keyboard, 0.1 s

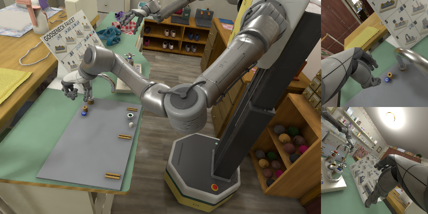R -132 448 1216, -40 79 -47, -52 -62 -59, 104, tips 9 -10 133, 25 112 135, 6 113 135, -11 113 131. L -264 528 620, 1 100 1, 98 -1 -21, 32, tips 15 -27 134, 26 -75 135, 7 -75 135, -11 -44 71. Base. Camera 1479, 8 66 75, 99 -12 0

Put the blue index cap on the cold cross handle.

L> f9
